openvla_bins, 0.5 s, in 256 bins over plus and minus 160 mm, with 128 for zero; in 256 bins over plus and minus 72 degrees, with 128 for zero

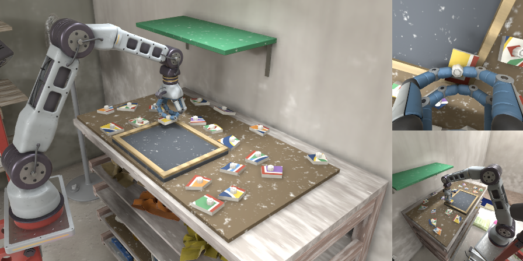R -99 -53 1496, 0 89 45, -86 -23 45, 14, tips 18 -15 130, 18 15 131, -18 6 129, -18 -6 129. Base. Camera 712, 0 -88 -47

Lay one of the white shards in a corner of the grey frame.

130 132 132 130 131 131 0 128 128 128 128 128 128 128 128 128 128 128 128 128 128 128
